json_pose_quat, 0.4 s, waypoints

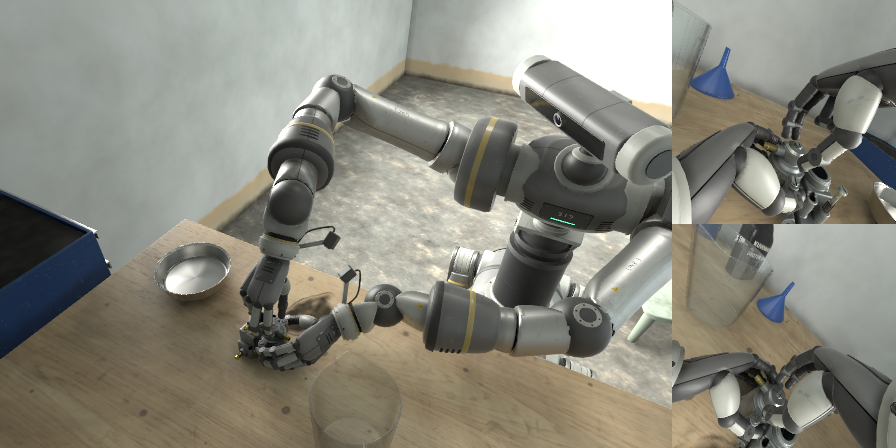R 714 -390 82, 3 0 -100, 100 9 3, 31, tips 17 19 104, 20 61 105, 3 63 105, -8 35 50, -18 33 46. L 713 -396 42, 10 -93 -34, -99 -11 0, 54, tips 13 -12 103, 17 -79 105, 3 -80 105, -10 -69 102, -23 -72 92. Camera 1094 -89 669, -70 -35 -62, -46 89 2
{"right": {"position": [0.714, -0.390, 0.082], "rotation": [0.012, 0.675, 0.738, 0.011], "gripper": 0.031, "thumb": [0.017, 0.019, 0.104], "index": [0.020, 0.061, 0.105], "middle": [0.003, 0.063, 0.105], "ring": [-0.008, 0.035, 0.050], "little": [-0.018, 0.033, 0.046]}, "left": {"position": [0.713, -0.396, 0.042], "rotation": [0.383, 0.608, -0.548, 0.428], "gripper": 0.054, "thumb": [0.013, -0.012, 0.103], "index": [0.017, -0.079, 0.105], "middle": [0.003, -0.080, 0.105], "ring": [-0.010, -0.069, 0.102], "little": [-0.023, -0.072, 0.092]}}

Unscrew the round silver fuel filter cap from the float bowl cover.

{"right": {"position": [0.715, -0.391, 0.081], "gripper": 0.033, "thumb": [0.013, 0.017, 0.104], "index": [0.020, 0.062, 0.105], "middle": [0.005, 0.063, 0.105], "ring": [-0.008, 0.034, 0.054], "little": [-0.018, 0.033, 0.047]}, "left": {"position": [0.712, -0.396, 0.042], "rotation": [0.384, 0.608, -0.548, 0.428], "gripper": 0.040, "thumb": [0.017, -0.052, 0.090], "index": [0.017, -0.046, 0.101], "middle": [0.003, -0.059, 0.102], "ring": [-0.010, -0.066, 0.101]}}
